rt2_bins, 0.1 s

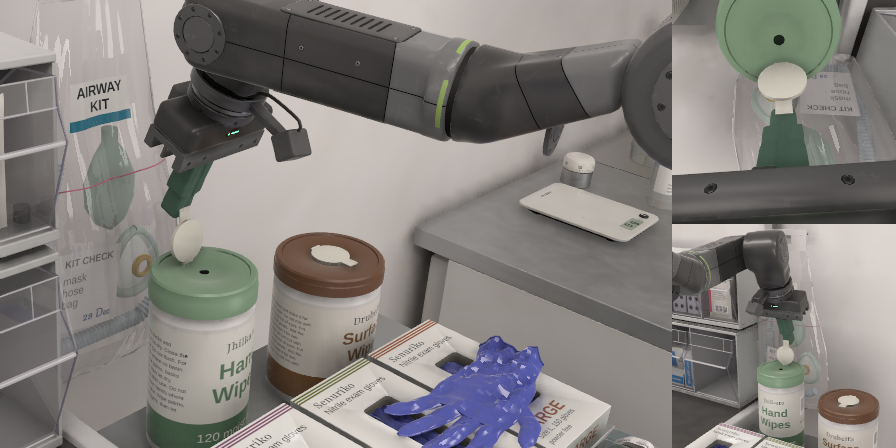R 510 600 1213, 25 30 -92, -76 64 0, 0. Camera -350 565 1584, 90 -13 -41, -10 -99 10

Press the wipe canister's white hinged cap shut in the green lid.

0 123 122 126 127 129 128 254
